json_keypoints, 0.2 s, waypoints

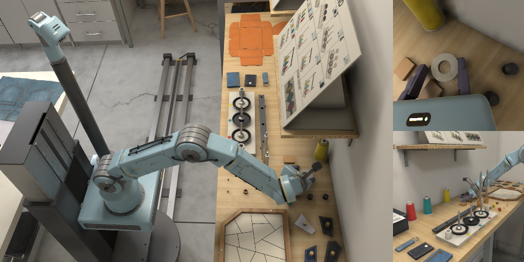R 770 28 14, 59 58 -57, 70 -71 0, 60. Base. Camera 538 -698 1169, -13 63 -77, 99 9 -10
{"arm": {"points": [699.8, -41.4, 81.7, 742.0, 56.5, 13.6, 798.2, -0.2, 13.6]}, "base": [0.0, 0.0, 0.000]}

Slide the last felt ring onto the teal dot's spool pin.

{"arm": {"points": [699.9, -40.7, 80.2, 742.4, 56.3, 11.7, 797.4, 0.7, 11.6]}, "base": [0.0, 0.1, 0.000]}
